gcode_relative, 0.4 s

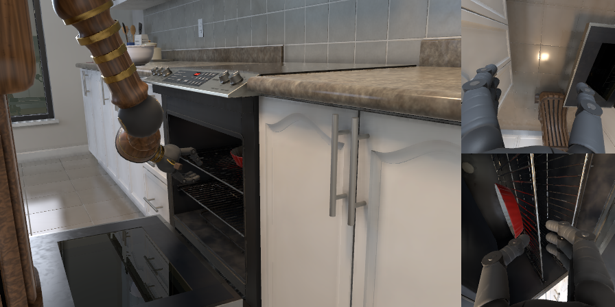R 449 -641 595, 14 -86 -49, 0 49 -87, 27, tips 0 -23 145, 23 22 147, 0 21 147, -23 21 146. L 699 237 788, 0 0 -100, 0 -100 0, 126, tips 0 76 145, 23 -74 147, 0 -74 147, -23 -74 147. Camera -820 -133 975, 87 -44 -24, -46 -89 -3

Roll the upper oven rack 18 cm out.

T1 G91 G1 X7.1 Y-46.5 Z-21.9 A-3.8 B-0.1 C-0.3 S19.5
T1 M100 (thumb) 0.0 4.1 0.0
T1 M100 (index) 0.0 -5.1 0.0
T1 M100 (middle) 0.0 -5.8 0.6
T1 M100 (ring) 0.0 -4.1 0.1
